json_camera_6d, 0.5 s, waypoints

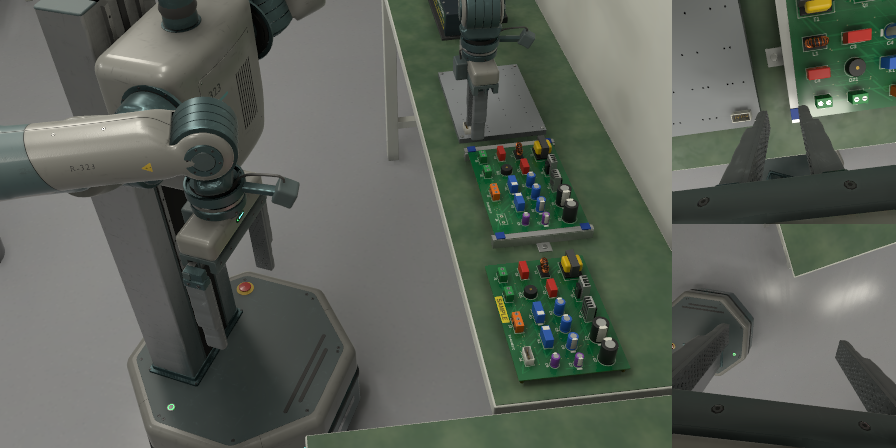R -122 95 1035, 7 72 69, -37 66 -65, 128. L 275 -192 1586, 8 73 68, 9 68 -73, 35. Base. Camera 1039, -7 -72 -69
{"right": {"position": [-0.122, 0.095, 1.035], "rotation": [0.926, 0.210, -0.313, -0.370, 0.663, -0.651], "gripper": 0.128}, "left": {"position": [0.275, -0.192, 1.586], "rotation": [0.994, -0.113, 0.011, 0.085, 0.678, -0.730], "gripper": 0.035}, "base": [0.000, 0.000, 0.000]}

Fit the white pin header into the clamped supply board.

{"right": {"position": [-0.121, 0.095, 1.035], "rotation": [0.926, 0.209, -0.314, -0.370, 0.661, -0.653], "gripper": 0.128}, "left": {"position": [0.268, -0.223, 1.640], "rotation": [0.993, -0.114, 0.012, 0.087, 0.685, -0.723], "gripper": 0.035}, "base": [-0.001, 0.000, 0.000]}
